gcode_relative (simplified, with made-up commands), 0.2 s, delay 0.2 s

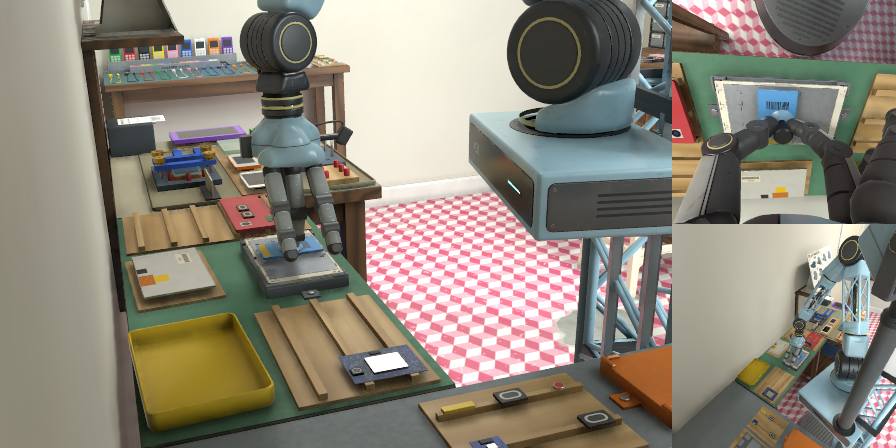R 455 -46 57, -1 4 -100, -24 97 4, 8, tips 0 -20 176, 30 126 155, 0 12 177, -30 125 157. Base. Camera 428 1025 442, -4 -94 -33, -100 5 -4

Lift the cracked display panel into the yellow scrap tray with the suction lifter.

G91 G1 X4.8 Y-3.9 Z4.1 A0.0 B0.0 C0.0 S0.0
